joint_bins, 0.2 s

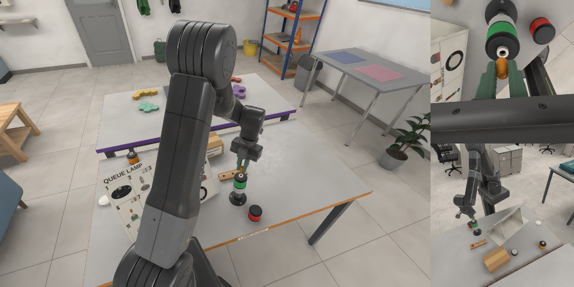R joints 54 44 87 2 61 9, 285 -405 217, -9 18 -98, -90 -44 0, 14. Torso joints 528. Base. Head -31 43. Camera -99 -46 834, 62 -38 -68, -52 -85 0

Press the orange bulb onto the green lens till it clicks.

128 128 129 128 127 128 1 128 128 128 128 128 128
